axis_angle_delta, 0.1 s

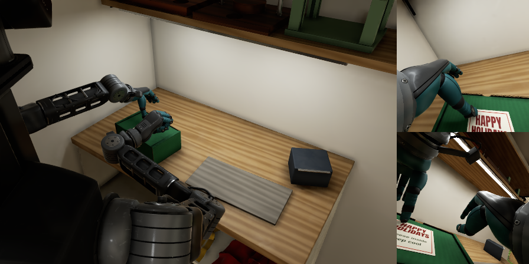R 644 -151 133, 65 -54 -54, 33 -44 84, 7, tips 15 31 124, 15 63 125, 6 44 74, -10 40 66. L 769 -61 105, 14 -29 -95, -97 14 -19, 96, tips 20 7 123, 22 -106 124, 5 -106 126, -12 -107 122. Base. Camera -261 -339 778, 80 7 -60, 9 -100 0

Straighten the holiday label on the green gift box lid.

right position: -0.1 0.1 -0.1; thumb: 0.0 0.0 0.0; index: 0.0 0.0 0.0; middle: 0.0 0.0 0.0; ring: 0.0 0.0 -0.1
left position: -2.2 1.9 -0.4; rotation: 0.63 -0.75 -0.22 0.4; thumb: -0.6 0.1 0.0; index: 0.0 0.0 0.0; middle: 0.0 0.0 -0.1; ring: 0.0 0.1 -0.1
base: 0.0 0.0 0.0
